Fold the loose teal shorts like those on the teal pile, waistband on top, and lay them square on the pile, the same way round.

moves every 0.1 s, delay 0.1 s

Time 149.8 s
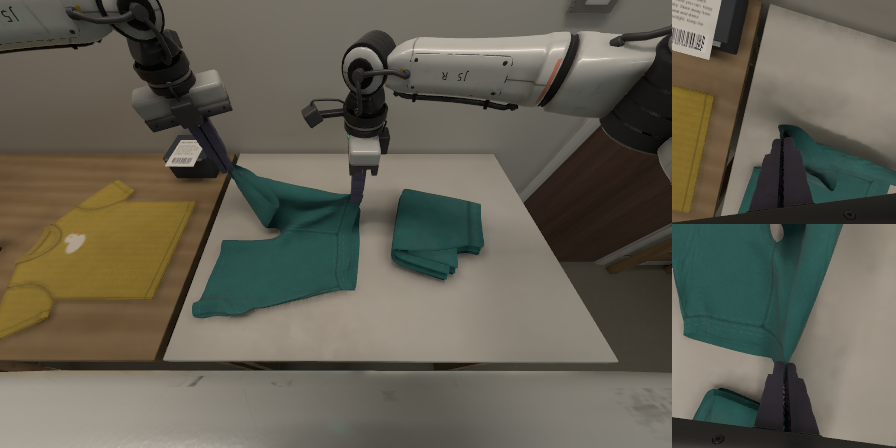C555 R512599333500600500500500600003e576523296 L442584342505600508593492535002e392510278 E500554

R500497494 L500496490500515502500
R500497494 L499496489500515502500
R499497494 L499496489500514502500
R499497493 L500497489500514502500
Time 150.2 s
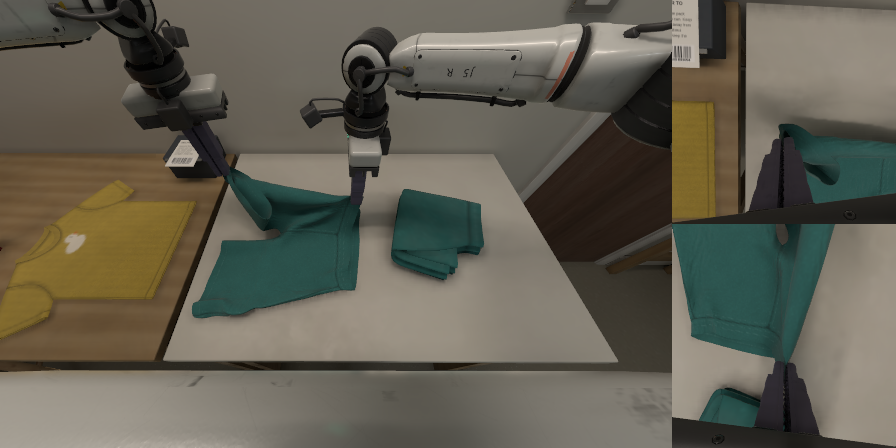C555 R511597331500600500500500600003e577521295 L442583337504600508599495514002e390510276 E500554

R499497493 L500497489501515502500
R499497493 L500497488501515502500
R499497493 L499496488500514502500e496496494
R500497493 L499497488500514502500
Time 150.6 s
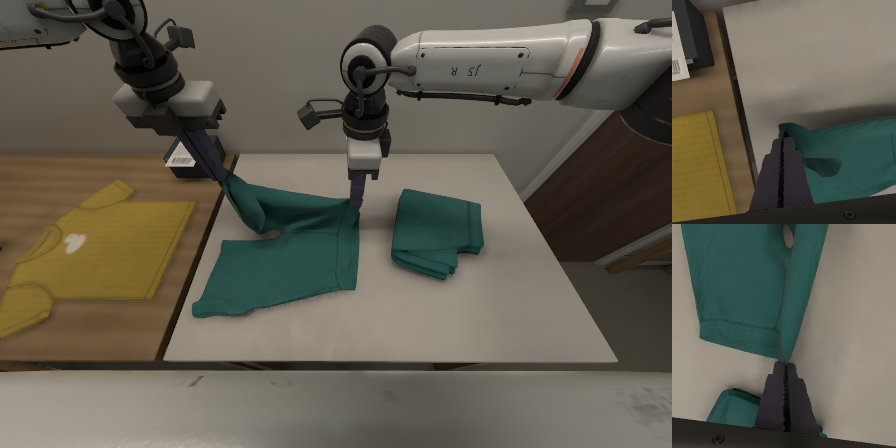C554 R511596328500600500500500600003e578520295 L442581332503600508600498492002e387510274 E500554

R500497493 L500498488500515502500
R499498493 L500498488500515502500
R499498492 L499497488500514502500
R499498492 L499498488500514502500
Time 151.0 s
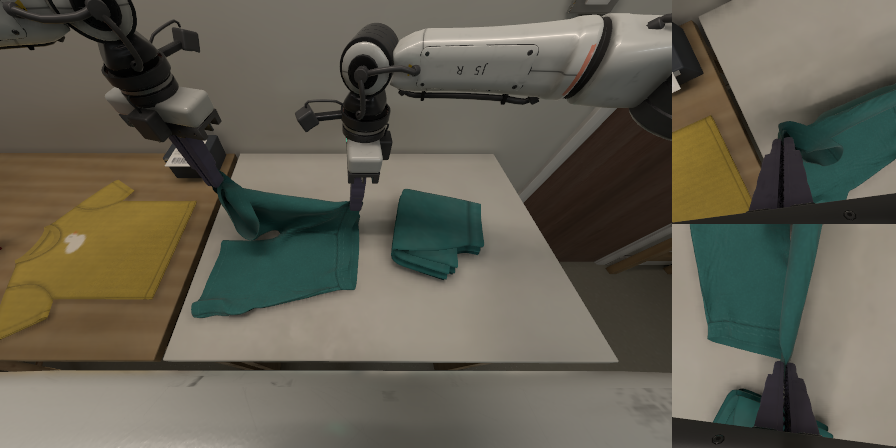C554 R511595324500600500500500600003e579519295 L441580327502600508596501470002e385509271 E500554

R499499492 L500498487500515502500
R499499492 L499499487500515503500
R500499491 L499499488500514503500
R500499493 L500499490500511502500
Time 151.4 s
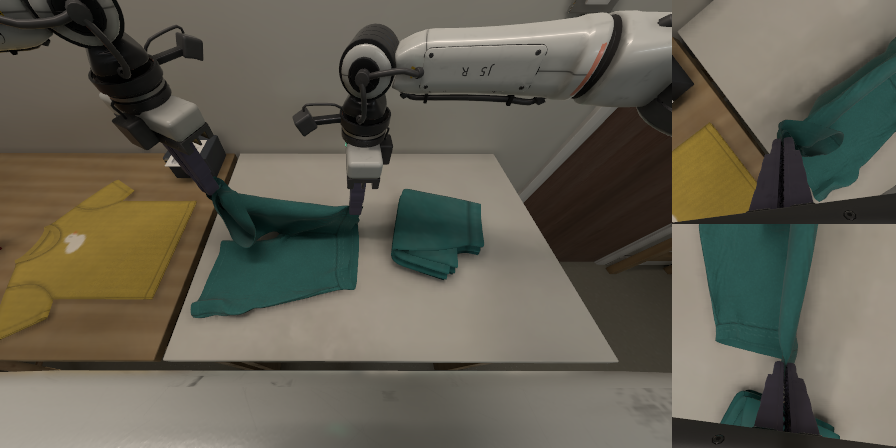C554 R510594321500600500500500600003e580519294 L441580322500600508587504450002e383509269 E500554

R500500497 L500500495
hold
hold
L500500500500501500500
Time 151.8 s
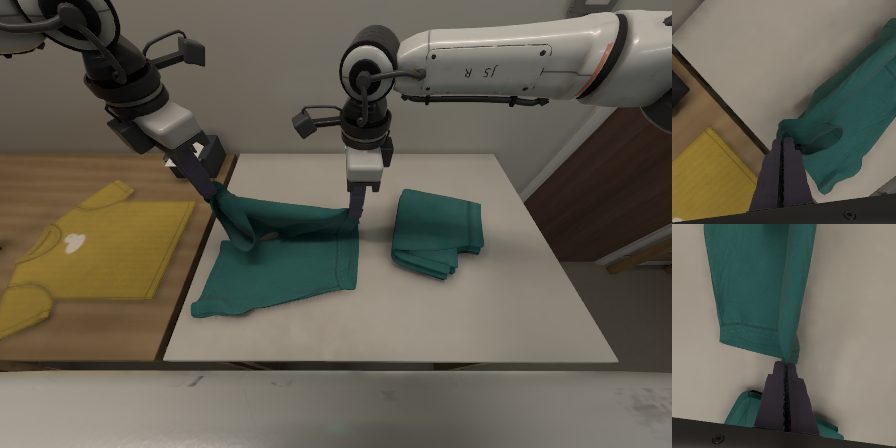C555 R510594319500600500500500600003e580518294 L441580320500600509583505444002e382510268 E500554

hold
L499500500500500500500
hold
hold
